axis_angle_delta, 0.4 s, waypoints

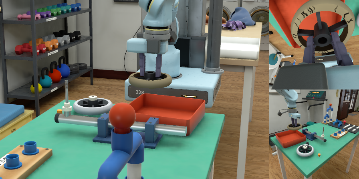R 558 97 928, 0 0 -100, -1 -100 0, 31. Camera 1704 361 1198, -93 -26 -26, -27 96 1

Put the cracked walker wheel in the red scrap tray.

position: -2.7 3.9 -5.3; rotation: -0.72 0.69 0.00 0.1; gripper: 0.0
